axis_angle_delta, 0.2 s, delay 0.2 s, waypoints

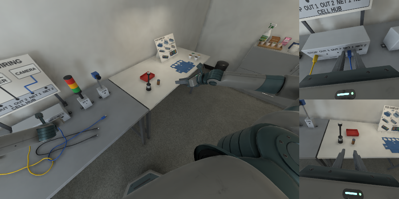R 582 -513 217, 80 17 -57, 21 -98 0, 34. L 738 400 62, 75 29 -59, 36 -93 0, 32. Base. Head -26 47. Camera 126 -36 680, 61 -30 -73, -44 -90 0

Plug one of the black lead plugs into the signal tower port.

right position: 0.0 0.0 0.0
left position: -3.3 -2.2 4.0; rotation: 0.00 -0.01 -1.00 9.5
base: 0.0 0.0 0.0
